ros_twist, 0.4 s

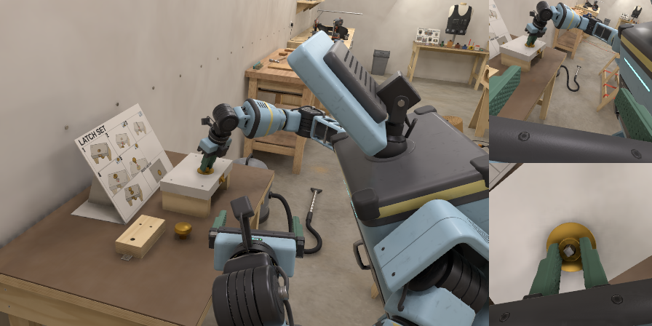R 544 -474 131, 29 -19 -94, -56 -83 0, 23. L 358 211 365, -3 -99 -12, -100 3 3, 110. Camera 370 772 724, 3 -91 -41, -99 -7 7

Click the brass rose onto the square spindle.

right_twist: {linear: {x: -0.001, y: -0.001, z: -0.007}, angular: {x: 0.00, y: 0.03, z: 0.00}}
right_gripper: {position: 0.041}
left_twist: {linear: {x: 0.000, y: 0.000, z: 0.000}, angular: {x: 0.00, y: 0.00, z: 0.00}}
left_gripper: {position: 0.110}
